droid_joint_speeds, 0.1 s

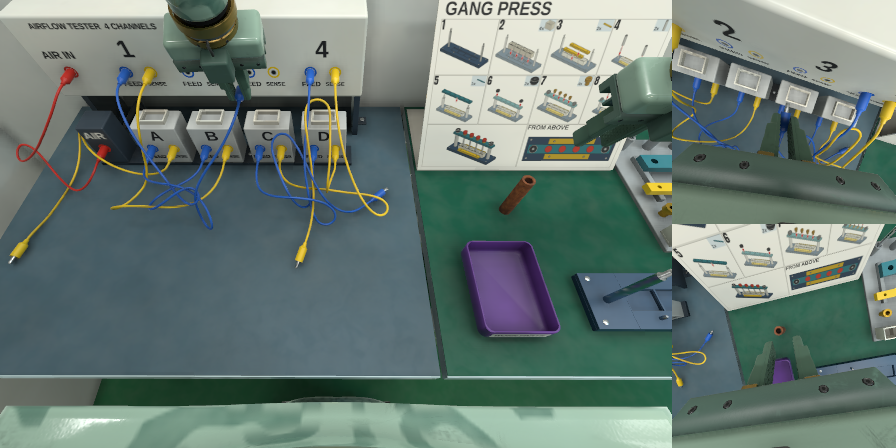R joints 129 75 -115 125 -124 89 -156, 466 -340 212, 35 0 -94, 0 -100 0, 26. L joints 114 32 -105 96 -123 89 -135, 578 149 196, 32 4 -95, 9 -100 -1, 12. Torso joints 288. Base. Head 0 59. Camera 154 0 508, 51 0 -86, 0 -100 0

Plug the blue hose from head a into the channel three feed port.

[0.01, 0.02, 0.00, 0.01, 0.00, 0.00, -0.01, 0.77, -0.12, -0.14, 0.00, -0.37, 0.07, -0.18, -0.34, 1.00, 0.000, 0.000, 0.000, 0.00, 0.00, 0.00]
